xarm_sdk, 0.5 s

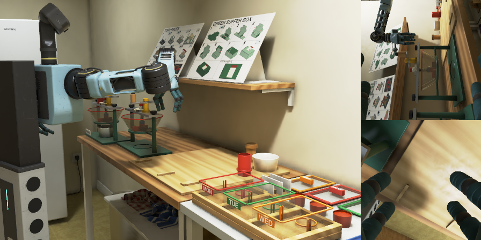R 410 -323 227, 3 1 -100, 24 -97 0, 59, tips 18 -38 131, 19 37 131, -19 38 131, -19 -38 131. L 164 235 155, 21 -98 3, 3 -3 -100, 112, tips 19 66 131, 19 -66 131, -19 -66 131, -19 66 131. Base. Camera -824 -1454 448, 75 65 -16, 65 -76 -1
right.set_servo_cartesian([409.8, -323.2, 226.8, -179.8, -2.1, 14.1])
right.set_gripper_position(452)
right.move_thumb(18.2, -38.3, 131.4)
right.move_index(18.6, 37.3, 130.9)
right.move_middle(-18.6, 37.8, 131.2)
right.move_ring(-18.6, -37.7, 130.9)
left.set_servo_cartesian([163.9, 235.3, 155.0, -88.1, 1.4, -167.7])
left.set_gripper_position(850)
left.move_thumb(18.6, 66.1, 131.0)
left.move_index(18.6, -66.1, 131.1)
left.move_middle(-18.6, -66.1, 131.1)
left.move_ring(-18.6, 66.1, 131.0)
base.move(0.0, 0.0, 0.0)

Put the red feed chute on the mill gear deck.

right.set_servo_cartesian([399.6, -451.0, 199.6, -180.2, -5.2, -1.6])
right.set_gripper_position(457)
right.move_thumb(18.2, -38.5, 131.4)
right.move_index(18.6, 37.9, 131.0)
right.move_middle(-18.6, 38.4, 131.2)
right.move_ring(-18.6, -38.4, 130.9)
left.set_servo_cartesian([163.8, 235.2, 155.0, -88.2, 1.4, -167.7])
base.move(0.1, 0.2, 0.0)
